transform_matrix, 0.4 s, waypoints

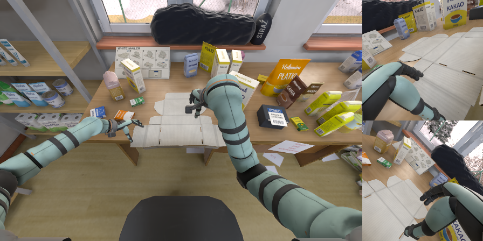R 462 -48 1013, 6 11 -99, 98 17 8, 56, tips 13 5 105, 18 74 105, 4 74 105. L 481 232 800, -16 -46 -87, -91 40 -4, 81, tips 13 9 104, 18 -86 105, 3 -88 105. Base. Head 0 48. Camera 117 2 1396, 60 0 -80, 0 -100 0
right matrix: -0.183 0.981 0.061 0.462 0.978 0.175 0.114 -0.048 0.101 0.081 -0.992 1.013; gripper: 0.056; thumb: 0.013 0.005 0.105; index: 0.018 0.074 0.105; middle: 0.004 0.074 0.105
left matrix: -0.372 -0.914 -0.163 0.481 -0.791 0.404 -0.458 0.232 0.485 -0.041 -0.874 0.800; gripper: 0.081; thumb: 0.013 0.009 0.104; index: 0.018 -0.086 0.105; middle: 0.003 -0.088 0.105
base: 0.000 0.000 0.000
head: 0.002 0.839

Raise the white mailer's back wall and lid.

right matrix: -0.164 0.986 -0.024 0.485 0.976 0.166 0.138 -0.033 0.140 -0.001 -0.990 1.043; thumb: 0.012 0.005 0.105; middle: 0.004 0.073 0.105
left matrix: -0.345 -0.923 -0.171 0.479 -0.794 0.384 -0.472 0.238 0.501 -0.027 -0.865 0.767; index: 0.018 -0.088 0.105
